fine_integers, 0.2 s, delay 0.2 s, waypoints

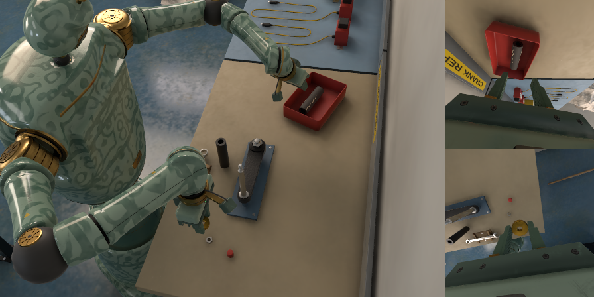R 448 -229 1080, 1 0 -100, -2 -100 0, 33. L 575 353 978, 20 49 -85, -92 38 0, 48. Base. Camera 705 -656 1955, -24 57 -78, 96 25 -11
44797,-22911,108005,-31367,332,-97,3286,57533,35335,97801,-14693,22036,4190,4816,0,0,0

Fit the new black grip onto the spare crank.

44872,-22925,108059,-31408,335,-156,2287,50922,26730,98435,-15612,23514,2960,5266,36,-14,5
